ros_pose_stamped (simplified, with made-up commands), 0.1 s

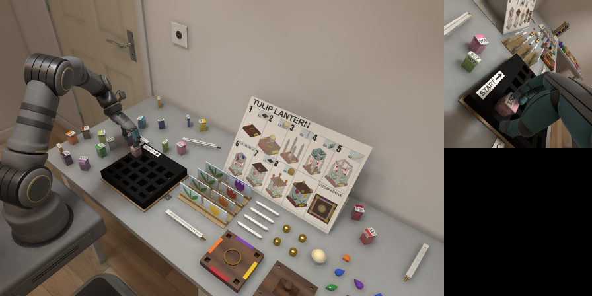R 448 117 894, -1 -1 -100, 1 -100 1, 41, tips 12 13 105, 18 67 106, 3 65 106. Base. Camera -59 -657 1627, 62 44 -65, 62 -79 5
pose: {position: {x: 0.4479, y: 0.1168, z: 0.8940}, orientation: {x: 1.000, y: 0.007, z: -0.003, w: 0.003}}
gripper: {position: 0.0407}
thumb: {thumb_x: 0.0123, thumb_y: 0.0126, thumb_z: 0.1045}
index: {index_x: 0.0176, index_y: 0.0666, index_z: 0.1056}
middle: {middle_x: 0.0029, middle_y: 0.0653, middle_z: 0.1056}
base: {forward: 0.0000, left: 0.0000, turn_left: 0.000}

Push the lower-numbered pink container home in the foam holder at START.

pose: {position: {x: 0.4478, y: 0.1176, z: 0.8767}, orientation: {x: 1.000, y: 0.007, z: 0.000, w: 0.000}}
thumb: {thumb_x: 0.0124, thumb_y: 0.0123, thumb_z: 0.1045}
index: {index_x: 0.0176, index_y: 0.0663, index_z: 0.1056}
middle: {middle_x: 0.0030, middle_y: 0.0655, middle_z: 0.1055}
